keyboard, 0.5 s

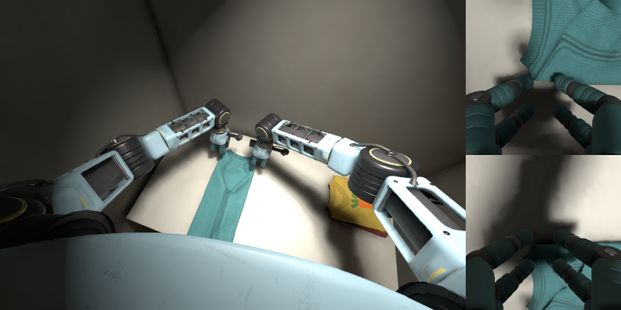R 113 674 359, 0 100 0, -33 0 -94, 20, tips 19 -18 131, 19 18 131, -19 18 131, -19 -18 131. L -50 674 422, 0 100 0, -33 0 -94, 20, tips 18 18 131, 19 -18 131, -19 -18 131, -19 18 131. Base. Camera 719, 0 87 50, 100 0 0

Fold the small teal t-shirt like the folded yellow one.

L> d1
